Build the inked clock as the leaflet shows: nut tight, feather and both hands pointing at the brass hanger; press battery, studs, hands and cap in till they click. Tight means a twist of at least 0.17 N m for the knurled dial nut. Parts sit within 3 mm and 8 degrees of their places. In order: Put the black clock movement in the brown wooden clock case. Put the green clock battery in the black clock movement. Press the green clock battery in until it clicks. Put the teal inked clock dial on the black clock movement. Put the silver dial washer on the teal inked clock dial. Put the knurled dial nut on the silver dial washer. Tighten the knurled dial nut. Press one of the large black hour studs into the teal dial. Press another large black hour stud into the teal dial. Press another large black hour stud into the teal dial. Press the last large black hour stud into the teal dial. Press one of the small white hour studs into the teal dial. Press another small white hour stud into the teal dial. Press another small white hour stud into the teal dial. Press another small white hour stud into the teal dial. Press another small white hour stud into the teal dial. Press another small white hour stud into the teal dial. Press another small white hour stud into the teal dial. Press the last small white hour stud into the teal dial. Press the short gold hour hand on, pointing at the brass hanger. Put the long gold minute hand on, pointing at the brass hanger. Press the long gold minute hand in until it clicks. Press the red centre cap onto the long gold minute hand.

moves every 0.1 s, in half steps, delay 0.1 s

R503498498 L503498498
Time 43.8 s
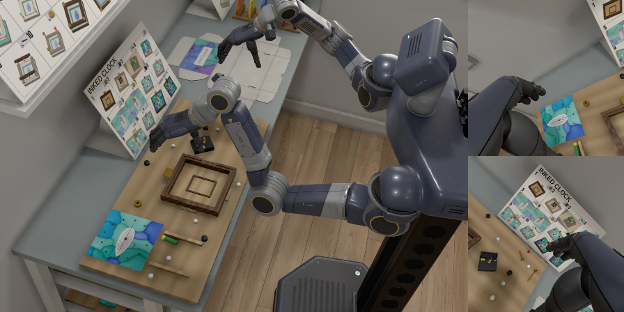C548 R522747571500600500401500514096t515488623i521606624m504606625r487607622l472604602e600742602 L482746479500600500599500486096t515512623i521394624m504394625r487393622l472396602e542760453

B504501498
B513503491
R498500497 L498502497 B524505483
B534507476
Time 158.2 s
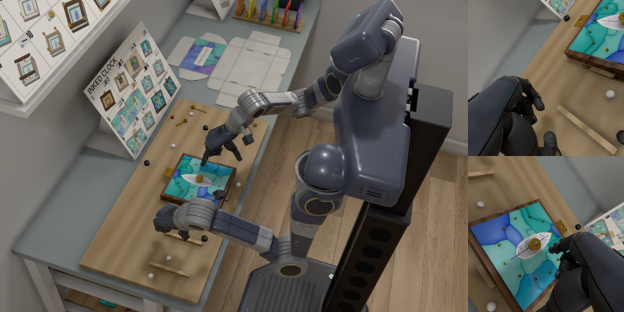C548 R511804519514599502402514487071t515488623i515605624m506544574r490540566l479539560e576787571 L480810455500600500574500432019t517477606i517429607m506457574r490460566l478461560e560801433

R502528499
R503538501
R502540499
R500530493
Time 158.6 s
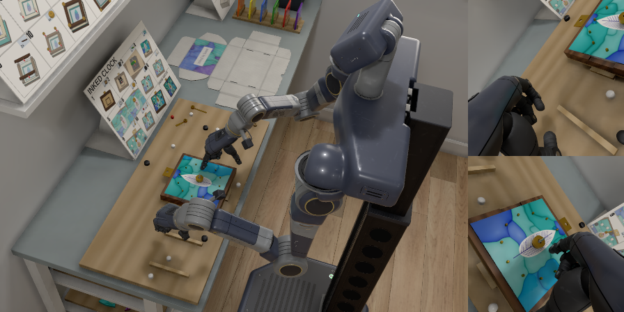C548 R511810519514599502402515487071t515488623i515605624m506544574r490540566l479539560e580789570 L480810455500600500574500432019t517477606i517429607m506457574r490460566l478461560e560801433

R498518487
R505508479
R511500473e489500495
R509498472
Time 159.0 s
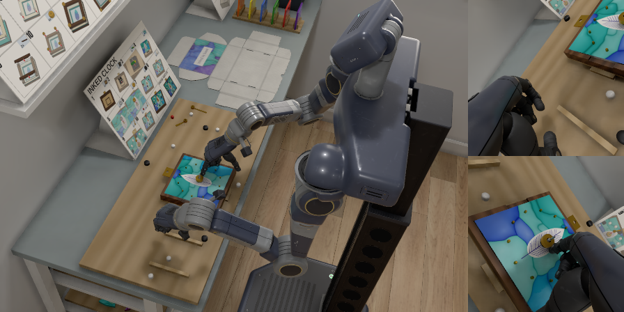C548 R511814516514599502402514487071t515488623i515605624m506544574r490540566l479539560e582791568 L480810455500600500574500432019t517477606i517429607m506457574r490460566l478461560e560801433

R507498471
R500500471i505502500
R490500471i507505499
R479498483
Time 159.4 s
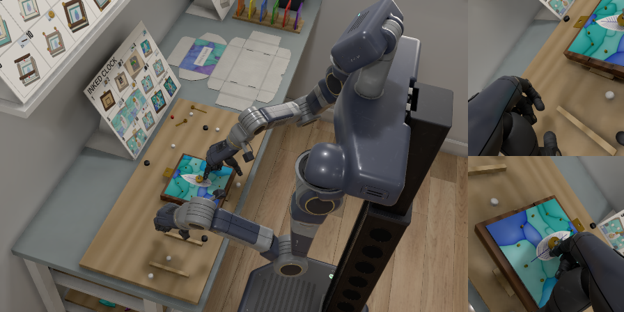C548 R512814511514599502402514488069t515488623i513600625m506544574r490540566l479539560e579791566 L480810456500600500574500432019t517477606i517429607m506457574r490460566l478461560e560801433

R475498495i503510497
R476498507i501508497
R481498515i500507497
R492498520i498502499
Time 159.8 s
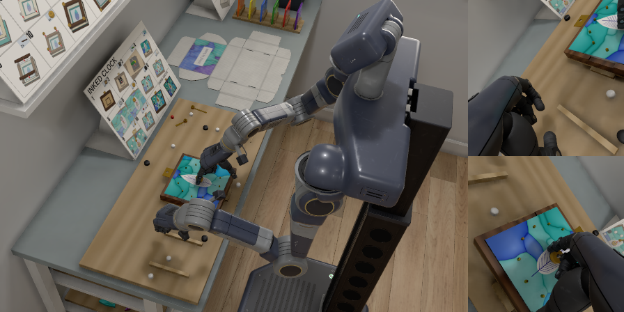C548 R507814509514599502402515487072t515488623i519607623m506544574r490540566l479539560e574789566 L480810455500600500574500432019t517477606i517429607m506457574r490460566l478461560e560801433

R500498522i498498501
R509500520i497496502
R515500519i498494502
R522500514i497492503
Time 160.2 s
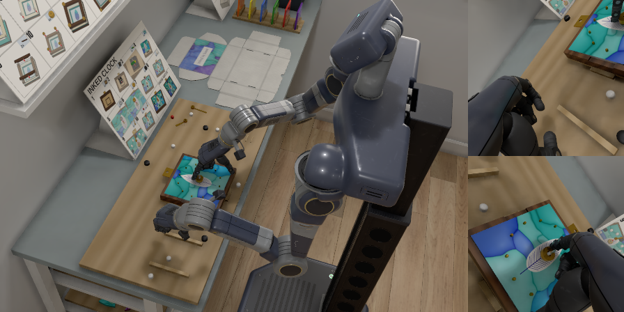C548 R506814514514599502402514487074t515488623i517612622m506544574r490540566l479539560e577789567 L480810455500600500574500432019t517477606i517429607m506457574r490460566l478461560e560801433

R528500505
R529502492i500494502e512502499
R524500481i502494502
R516500477
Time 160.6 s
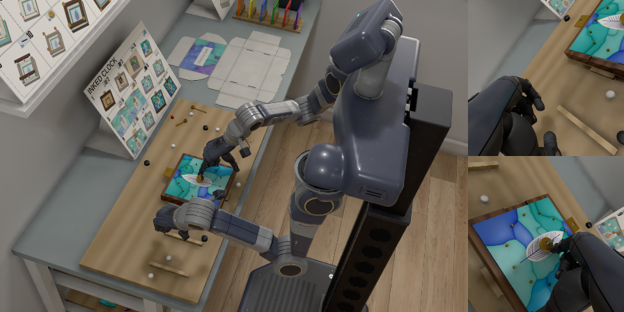C548 R510814516514599502402514488072t515488623i513606623m506544574r490540566l479539560e581791568 L480810455500600500574500432019t517477606i517429607m506457574r490460566l478461560e560801433

R508500470
R498500470i504501500
R487500475i505505499
R480500485i504507498
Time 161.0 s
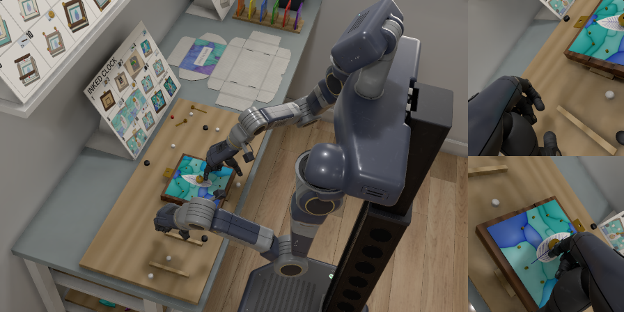C548 R512814511514599502402514488068t515488623i514598625m506544574r490540566l479539560e579791566 L480810455500600500574500432019t517477606i517429607m506457574r490460566l478461560e560801433

R477500494i503510497
R477500506i501511497
R480498516i500508498
R487498524i499504499
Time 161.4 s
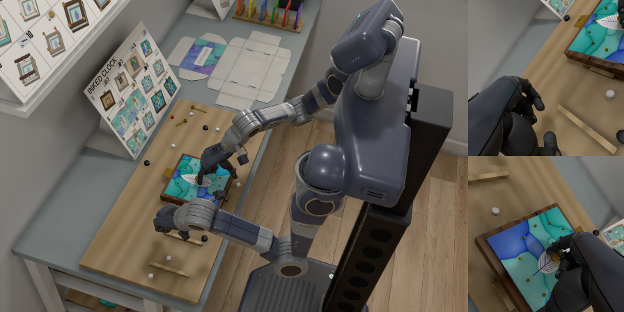C548 R508814509515599502402515487069t515488623i519601625m506544574r490540566l479539560e575790566 L480810455500600500574500432019t517477606i517429607m506457574r490460566l478461560e560801433

R495498528i496500500
R505498525i495496501
R515500521i495493502
R523500516i497489503
